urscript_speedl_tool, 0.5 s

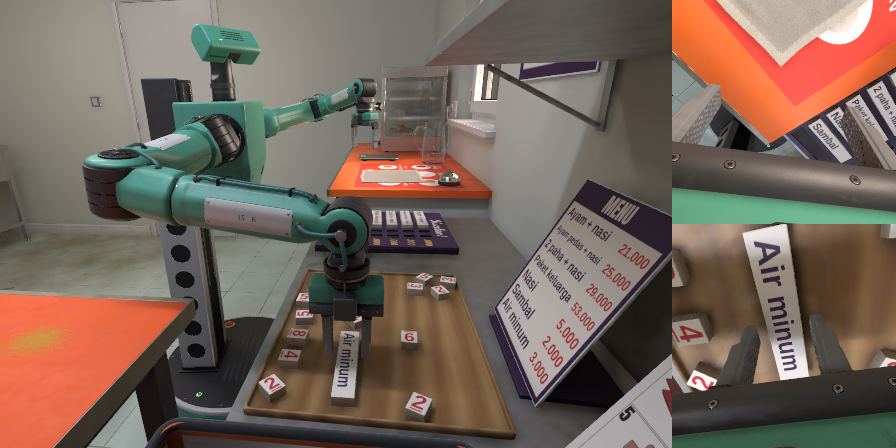R 11 377 502, 0 100 0, 99 0 -10, 46. L 109 170 1490, 0 100 0, 58 0 -81, 110. Base. Camera 424, -1 32 95, 100 2 0

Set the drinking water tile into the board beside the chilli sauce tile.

speedl(in_tool([-0.001, 0.001, 0.035, 0.00, 0.00, 0.00]), a=5) # right
rq_move(148) # right
speedl(in_tool([0.000, 0.000, 0.000, 0.00, 0.00, 0.00]), a=5) # left
rq_move(0) # left
set_base([0.000, 0.000, 0.000])
